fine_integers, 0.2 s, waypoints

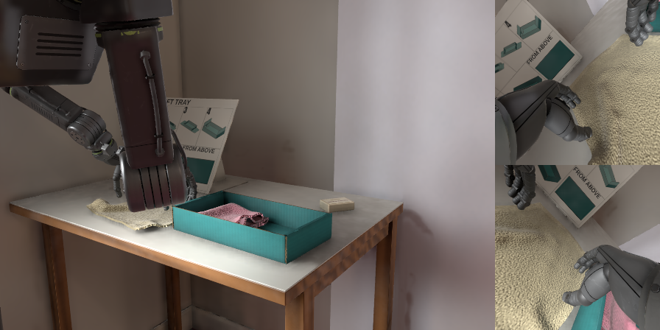R 436 50 781, 1 0 -100, 100 3 1, 46, tips 12 10 104, 17 68 106, 4 68 106, -11 69 102, -23 71 92. L 454 223 781, 0 -1 -100, -98 18 0, 46, tips 12 -10 104, 17 -68 105, 3 -69 106, -11 -69 102, -23 -71 92. Base. Camera -332 -656 1082, 82 53 -20, 54 -84 -1
43637,5046,78103,21768,22505,74,4552,1225,1014,10449,1746,6829,10575,354,6823,10560,-1079,6883,10249,-2302,7081,9195,45386,22333,78104,20134,-24037,35,4573,1199,-1023,10426,1739,-6841,10533,323,-6871,10553,-1076,-6888,10238,-2293,-7086,9181,0,0,0

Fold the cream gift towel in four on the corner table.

43679,5019,76500,21774,22491,97,4581,1237,950,10450,1744,6844,10575,357,6827,10557,-1077,6897,10251,-2303,7086,9195,45737,22349,76516,20022,-24213,106,4595,1211,-999,10426,1735,-6859,10534,326,-6887,10555,-1073,-6905,10240,-2297,-7013,9182,1,14,-3
